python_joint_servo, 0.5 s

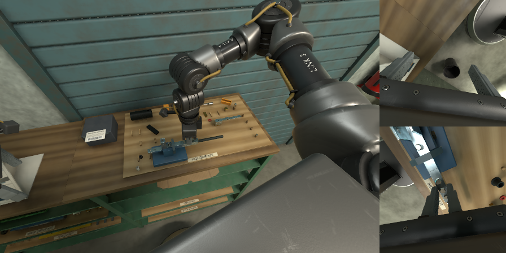R joints 104 28 -112 123 -71 2 117, 437 -192 96, 0 -1 -100, 91 -41 0, 17. L joints 126 40 -127 118 -67 18 -94, 469 303 191, 0 0 -100, -97 -23 0, 110. Torso joints 752. Base. Head -27 50. Camera 119 -35 594, 57 -29 -76, -45 -89 0
right.servo_j([1.810, 0.483, -1.959, 2.139, -1.233, 0.034, 2.041])
right.gripper.move(0.017)
left.servo_j([2.194, 0.698, -2.214, 2.061, -1.161, 0.314, -1.637])
left.gripper.move(0.110)
torso.move(0.752)
base.move(0.000, 0.000, 0.000)
head.move(-0.469, 0.871)

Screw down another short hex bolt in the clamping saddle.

right.servo_j([1.826, 0.478, -1.981, 2.141, -1.212, 0.036, 1.583])
right.gripper.move(0.000)
